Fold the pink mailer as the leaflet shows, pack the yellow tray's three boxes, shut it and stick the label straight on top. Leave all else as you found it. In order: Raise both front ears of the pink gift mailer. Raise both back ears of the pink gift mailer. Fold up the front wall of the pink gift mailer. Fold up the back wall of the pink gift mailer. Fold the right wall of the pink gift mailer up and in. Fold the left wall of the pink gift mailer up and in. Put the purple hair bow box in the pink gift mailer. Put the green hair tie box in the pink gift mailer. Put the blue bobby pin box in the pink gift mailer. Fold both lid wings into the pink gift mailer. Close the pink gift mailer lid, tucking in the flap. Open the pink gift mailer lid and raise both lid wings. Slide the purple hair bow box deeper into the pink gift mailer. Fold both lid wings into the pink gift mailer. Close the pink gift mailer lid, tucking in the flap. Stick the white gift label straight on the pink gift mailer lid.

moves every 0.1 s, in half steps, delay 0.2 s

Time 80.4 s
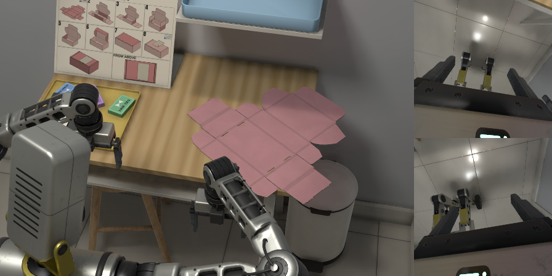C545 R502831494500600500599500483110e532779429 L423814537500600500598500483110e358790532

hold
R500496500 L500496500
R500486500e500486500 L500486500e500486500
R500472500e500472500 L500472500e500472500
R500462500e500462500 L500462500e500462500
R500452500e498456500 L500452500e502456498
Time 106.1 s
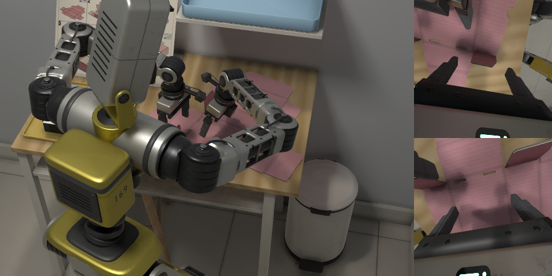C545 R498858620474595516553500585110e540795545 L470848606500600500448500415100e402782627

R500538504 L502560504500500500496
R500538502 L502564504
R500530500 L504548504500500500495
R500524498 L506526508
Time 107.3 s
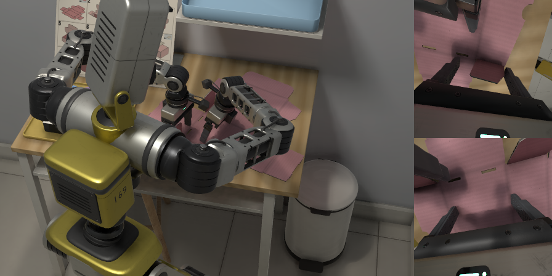C545 R498865620474595517553499585110e538798545 L472858609499600499447498415091e405787626

L526476545
L528484551e512480501
L530494551
L530504553
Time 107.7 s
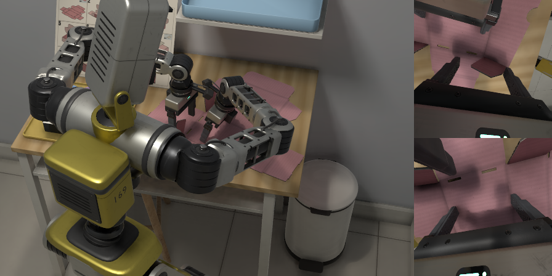C545 R499865621474595518553499585110e538798546 L476851615498600498447497415091e408783627

R498528494 L528514551
R498508494 L528522549
R498480494 L524526543
R500440498 L513522527
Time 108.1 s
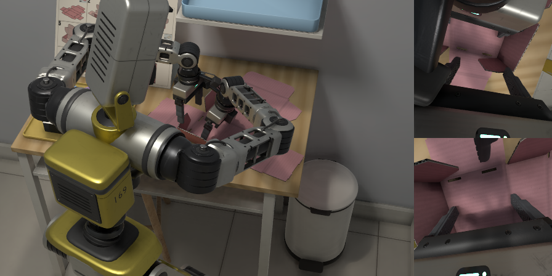C545 R499865621474595518553499585110e538798546 L481849624499600498447497415090e411782626

R502406506
R500406504
R498420496e514456501
R487446481
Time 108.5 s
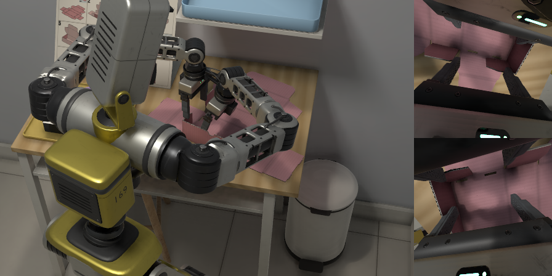C545 R498851620474595517553499585110e542790545 L485850629499600497448497415090e415783625

R478476465
R476504463
R481526471
R489558482
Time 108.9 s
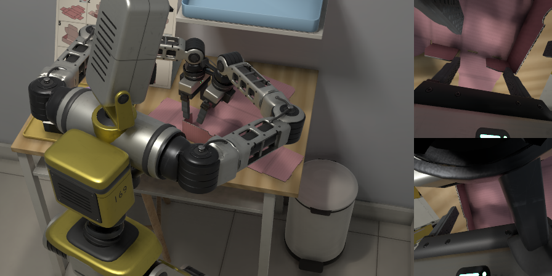C545 R496841616474595517553500585110e545786544 L485850629499600498448497415091e415783625

R498582496
R504588508
R509578516
R509554516e486518507
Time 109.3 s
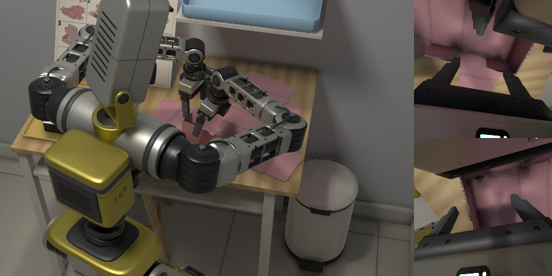C545 R493855612474595516553500585110e544795542 L485850629499600498447497415091e415783625

R506534510 L498512506
R504530506 L498492502510500494500
R502534502 L498472504518500489500
R502532498 L513476523523500485500
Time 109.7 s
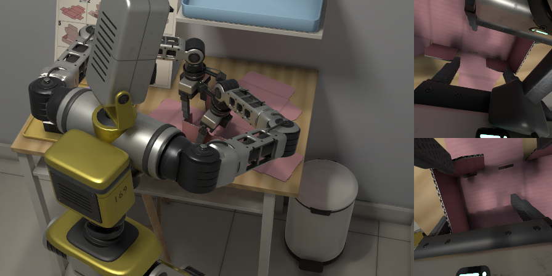C545 R495865614474595516553500585109e541798543 L485850629499600498448498415090e414783626

L530494549529500481500
L541518562531500481500
L541532566527500483496e514510495
L537546558
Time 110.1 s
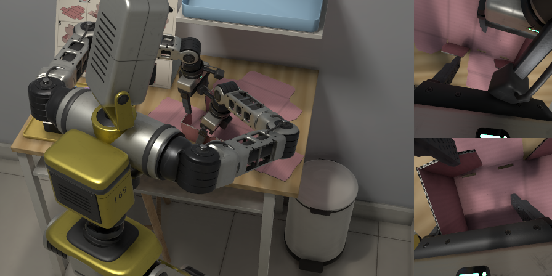C545 R495866615475595519553497585109e541798542 L488846635511598517448520417090e412781626

L530556549498500502500
L519564531486500509500
L511560516482500511500
L504538506488500507500
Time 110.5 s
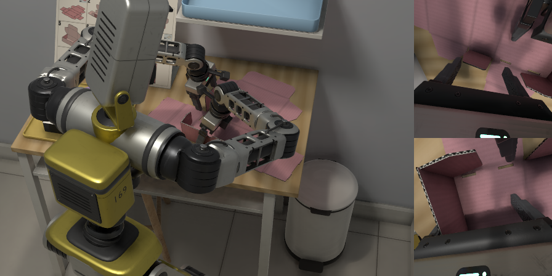C545 R495866615475595519553497585109e541798542 L494855646515596525450529419086e417785624

L502518502494500502503
hold
L502504500500500500496
hold
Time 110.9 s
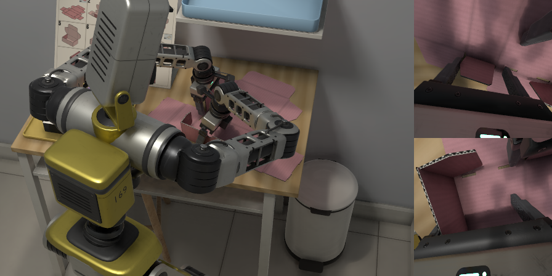C545 R495866615475595519553497585109e541798542 L496863648510598517448519417088e423790621

hold
L498502494498502500500
L495500488498504500500
L493494484
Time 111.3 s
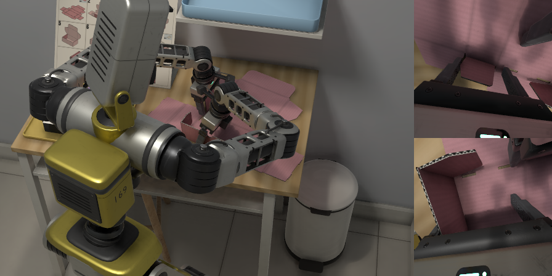C545 R495866615475595519553497585109e541798542 L496863648511598517449520417084e423790621

L491488484
L489484482496500504500
L487480479492500506500
L485478473488500507500
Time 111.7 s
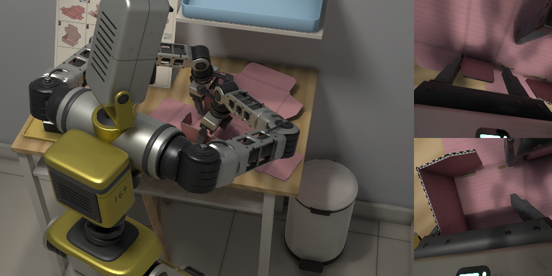C545 R495866615475595519553497585109e541798542 L495859646511598517447521418085e420788623

L481476469486500509500
L478478465481502513500
L476482461475502517500e504488500
L474488459475500517500e502490500
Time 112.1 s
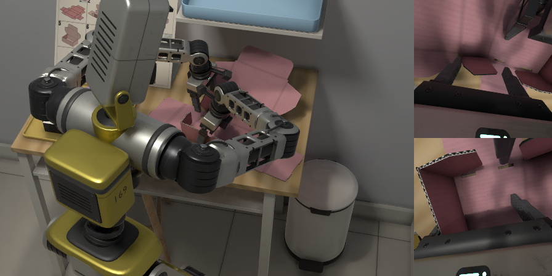C545 R495866615475595519553497585109e541798542 L492853641507599512447514416085e418785624

L474498459479500515500e498498500
L474508461e490500504
L474516465492502504482e480502507
L479522473498500502500e478508505
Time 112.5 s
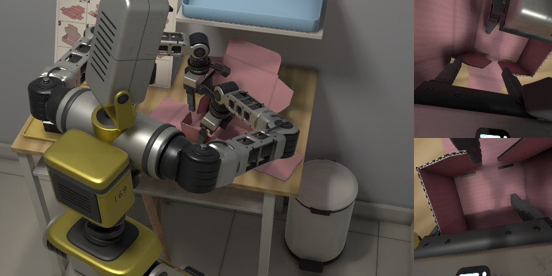C545 R495866615475595519553497585109e541798542 L488849634499600499447498415084e417782625

L485526481502500500464
L489526486502500500500
R502526498 L489528486
R502508498 L491528488
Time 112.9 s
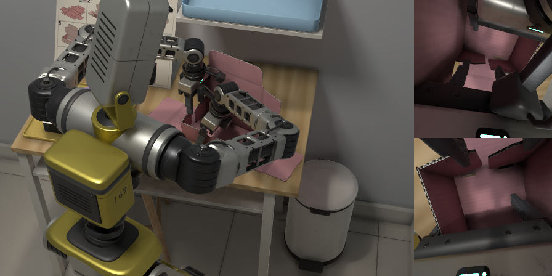C545 R495866615475595519553497585109e541798542 L485850629501600502446502416047e413783626

R502484498 L491528488
R504450502494502502500
R504420508496506502500
R504416508494518500500
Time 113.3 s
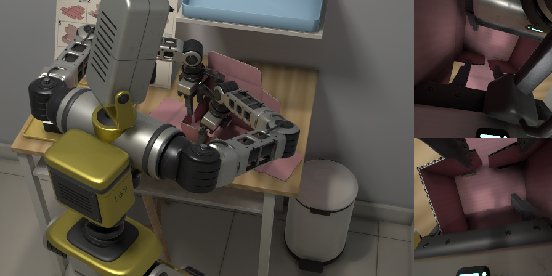C545 R495865615475595517553498585110e542798542 L485850629501600502447502416047e413783626

R508420506492532500500e510450508
R526436493490538500500e520458491 L495528488494502502500
R545456478490540500460e529472475
R558482463490540500460
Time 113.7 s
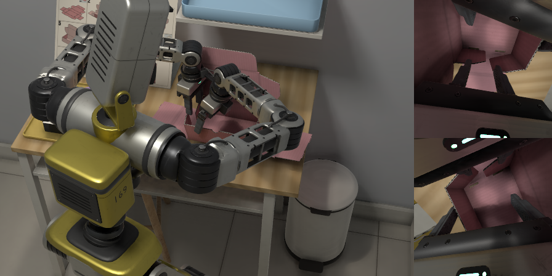C545 R497846615478596518566501575110e545787542 L484850629502600502447503415049e413783626

R564492459490538498460
R566498459490538498460
R566500459492538498460
R566500457492536498468
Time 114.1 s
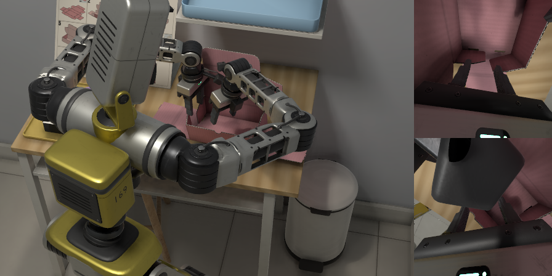C545 R510842607484597517585505552047e553785533 L485850629502600503446503416049e412783626

R566500457490536498500
R564500459490538498500e520486459 L492526492
R564504459490538498500
R566510463492536498500
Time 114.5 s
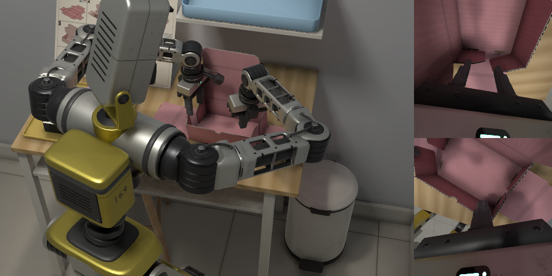C545 R524842598489598515596507526000e559783522 L485850629502600503446503416049e412783626

R567520465492536498500
R565528467490538498500
R565534469490538498500
R565534471492538498500
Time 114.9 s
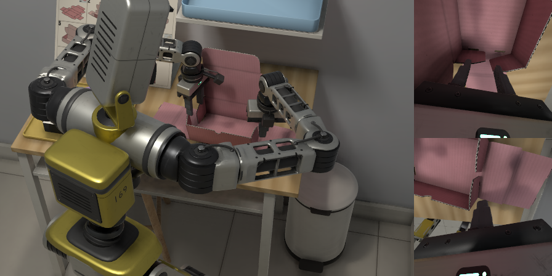C545 R538844590494599511600506498000e562783514 L485850629502600503446503416049e412783626

R565534471492538496500
R563534471490538496500e503500482
R563534471490536498500
R561530473492534498500
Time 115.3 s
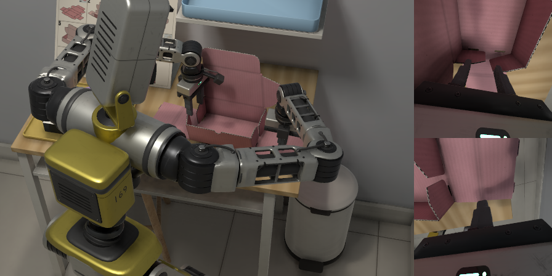C545 R552851583498600505595503469000e562785509 L485850629502600503446503416049e412783626

R553528476494530498500
R531518485496518498500
hold
hold
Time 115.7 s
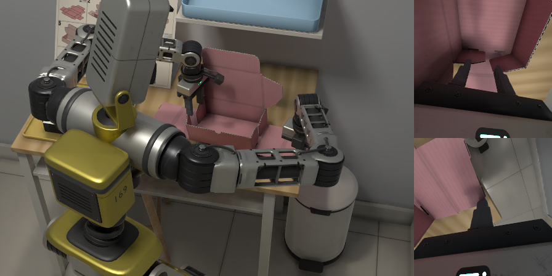C545 R564858577500600500585500447000e563786507 L485850629502600503446503416049e412783626

R500502502500500500500
hold
L496520494496498504500
L500514494498494502500
L504508496498490500500
R502500504 L508504496498488500500
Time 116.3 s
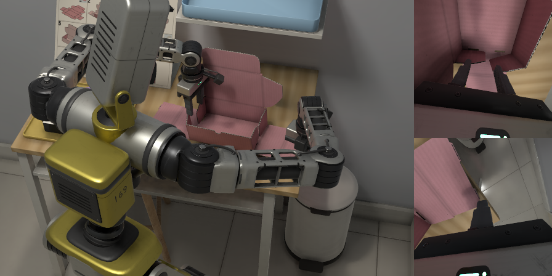C545 R565858577500600500584500446000e563786507 L485850629502600503447504415048e412783626

R513500515500494500500 L510502498500484500500
R523500529500488500500 L512502497500482500500
R534500539500484500500 L512502495500482498500
R538500542500482500500 L512502495500482498500
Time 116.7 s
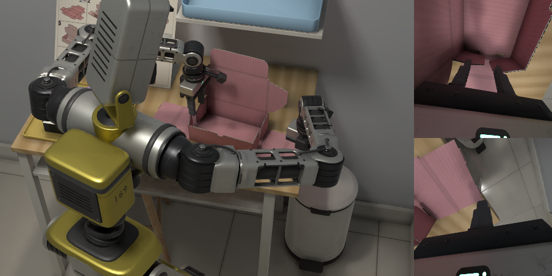C545 R566858578500600500585500447000e562786508 L486850628503600504454504411048e414783626

R534500539500484500500 L510504496500484500500
R525500531500486500500 L508504496500488500500
R515502517
hold
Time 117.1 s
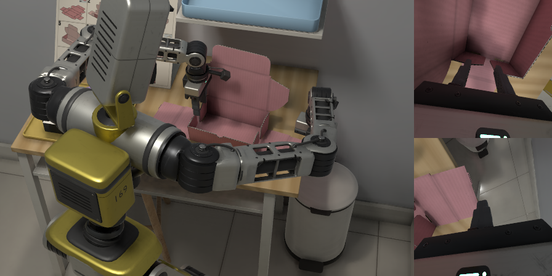C545 R574858588500600499591500459000e559787520 L489849628503600504467505406048e416783625

hold
hold
hold
hold
hold
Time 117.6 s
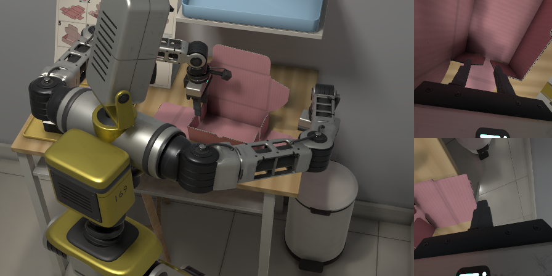C545 R575858589500600499592500461000e558787521 L489849628503600505468505405048e416783625

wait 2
L500508498
L500512498500500500495
L500514498502498500500
L502514498504498498493
L504514498506496496500
L502514498508496496496
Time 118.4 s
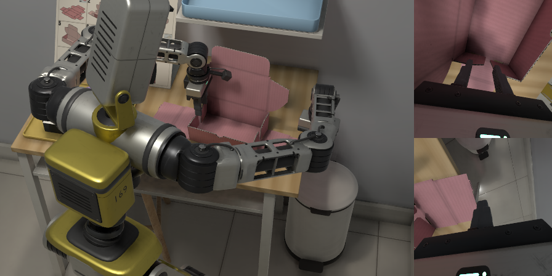C545 R575858589500600500592500461000e558787521 L490850628504600506469507405039e416783625

L502516498508496498500
L502516500510496496496
R502502502 L500518500510496496500
L498518500510498496500
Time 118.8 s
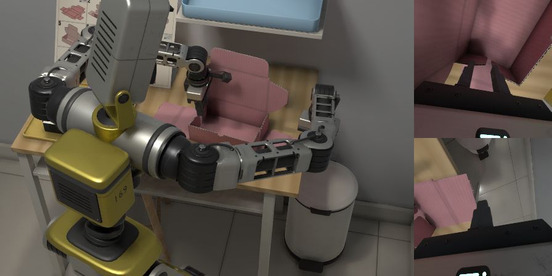C545 R575858589500600499592500461000e558787521 L491850628507599513472514405031e416784625

L496520498
L496522498
hold
L494522498
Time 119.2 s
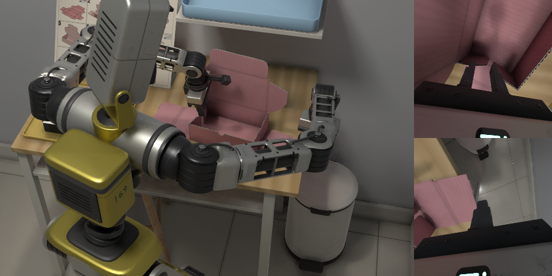C545 R575858589500600500592500461000e558787521 L491851628511597520474522406030e415784625

hold
hold
R498522500
R496542500
R496546500
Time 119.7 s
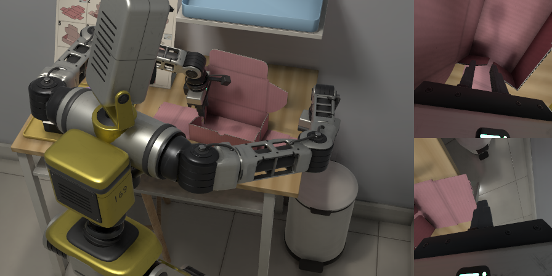C545 R575859589500600500592500461000e558788521 L491851628511597520474522406030e415784625

R496536502
R488520507e496504506 L492522500
R480506509502500502500e500498502 L490522500
R484490509507500514500e504496494
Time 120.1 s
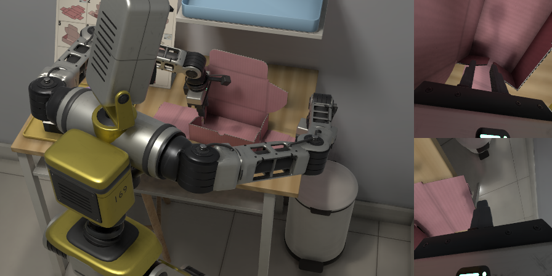C545 R573867589500600499592500461000e557792523 L491851628511597520474522406030e415784625

R492484504511500528500
R490478508515500533500
R488476509516500535500
R484476511516500535500
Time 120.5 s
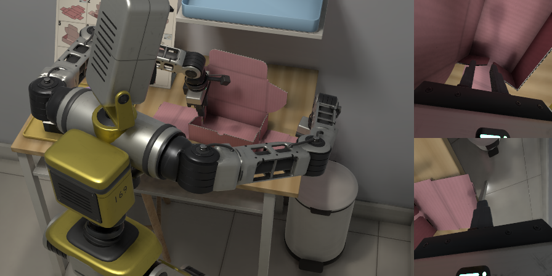C545 R571864590484598507591517462000e558792520 L491851628511597520474522406030e415784625

R480478511516500535500
R477478513516500535500
R477480513516500535500
R471488515516500535500
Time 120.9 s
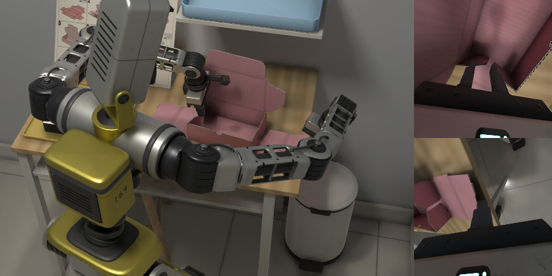C545 R568859591459590517583544465000e557794520 L491851628511597520474522406030e415784625

R465498518515498533500
R475502513509498520500
R490502506502500508500
hold
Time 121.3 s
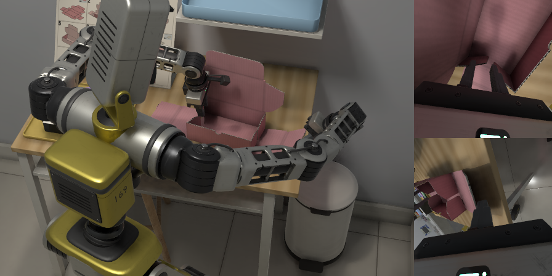C545 R563857594441577524571564471000e554797523 L491851628511597520474522406030e415784625

hold
R486488511508508496520
R471472519516516493500
R463466522520520491540e529490419
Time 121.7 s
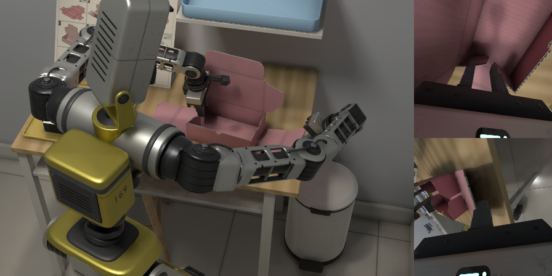C545 R561856595442577528571564470002e556797520 L491851628511597520474522406030e415784625

R453468534522522491531 L494520498498500502500
R440480545524522491522
R430496553526522489500 L500518494496500502500
R432508555523522487500
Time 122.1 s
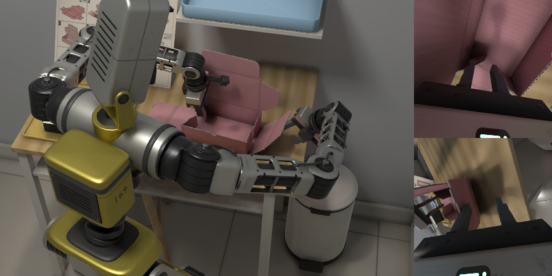C545 R554849599452575546570564469063e560796508 L490851628510597521474523406032e414784625

R438512553519520483500 L500516494
R444512548515516479500 L500514492
R456502540505508478500
R477502527493504474495 L502506498
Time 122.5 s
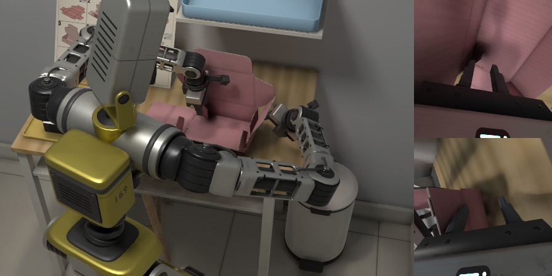C545 R542850609468570564572561468063e560797504 L490851629509597522475524406032e415784625

R483500515487502471500
R480508509485500469493
R486512507485500467500e492486544
R494516504484500465496e490488544
